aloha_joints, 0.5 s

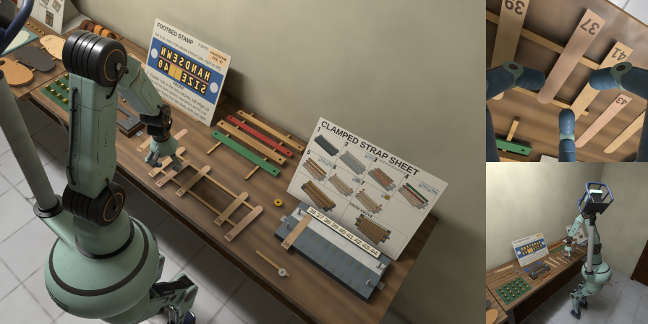R joints -16 11 141 -9 20 -62, 274 82 892, 1 -1 -100, 7 100 -1, 47, tips 0 -31 133, 27 16 133, -27 16 132. Torso joints 268. Base. Camera -191 -637 1954, 48 39 -79, 63 -77 0
[-0.280, 0.191, 2.461, -0.153, 0.349, -1.081, 0.33, 0.000, -0.031, 0.133, 0.027, 0.016, 0.133, -0.027, 0.016, 0.132, 0.268, 0.000, 0.000, 0.000]

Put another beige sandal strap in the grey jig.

[-0.294, 0.272, 2.462, -0.166, 0.262, -1.050, 0.33, 0.000, -0.032, 0.133, 0.027, 0.015, 0.132, -0.027, 0.016, 0.133, 0.268, 0.000, 0.000, 0.000]
